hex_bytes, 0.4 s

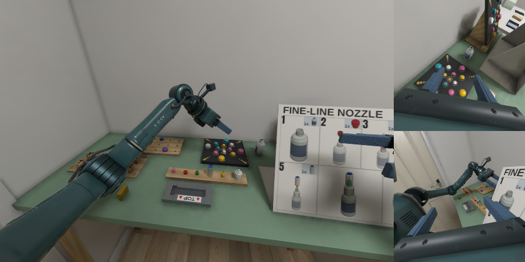R 296 151 214, -95 7 31, 32 12 94, 110. L 100 249 520, 72 65 26, 34 0 -94, 68. Base. Camera 1213, 0 46 89, 100 0 0

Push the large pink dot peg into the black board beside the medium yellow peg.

8008008008008008000007277244717F280781016F800800800
